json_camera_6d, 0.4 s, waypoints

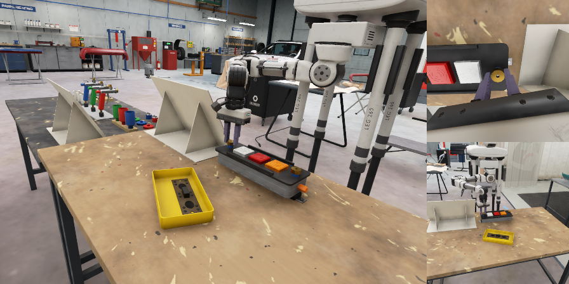R 64 -6 907, -6 93 36, -80 -26 54, 27. Base. Camera 407, 6 -93 -36
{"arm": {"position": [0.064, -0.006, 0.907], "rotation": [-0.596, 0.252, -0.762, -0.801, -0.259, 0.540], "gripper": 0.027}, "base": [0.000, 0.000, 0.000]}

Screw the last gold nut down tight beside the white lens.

{"arm": {"position": [0.064, -0.006, 0.906], "rotation": [-0.764, 0.182, -0.619, -0.643, -0.304, 0.703], "gripper": 0.021}, "base": [0.000, 0.000, 0.000]}
